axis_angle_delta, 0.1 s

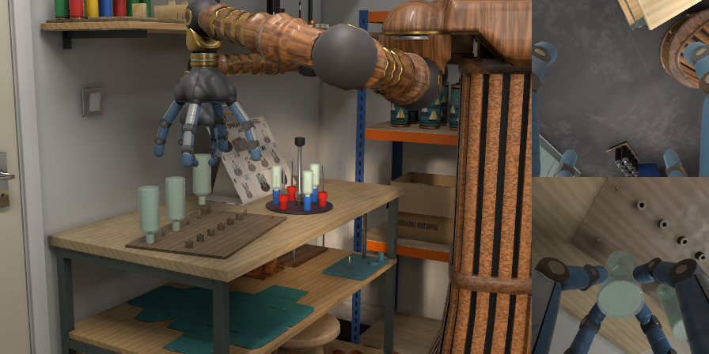R 743 -147 1015, 1 -1 -100, 25 97 0, 50, tips 0 -35 178, 35 0 178, 0 35 178, -34 0 178. L 503 447 1135, 0 0 -100, 0 -100 0, 195, tips 0 110 179, 110 0 179, 0 -110 179, -110 0 179. Base. Camera -25 1847 1357, 27 -95 -18, -96 -27 0

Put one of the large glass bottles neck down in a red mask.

right position: -2.6 -2.6 2.2; rotation: -0.59 -0.79 -0.16 1.6; gripper: 3.6; thumb: 0.0 0.7 -0.3; index: -1.3 0.0 -0.5; middle: 0.0 -1.2 -0.5; ring: 1.3 0.0 -0.5
left position: 0.0 0.0 0.0; rotation: 0.54 -0.84 -0.05 0.1
base: 0.0 0.0 0.0
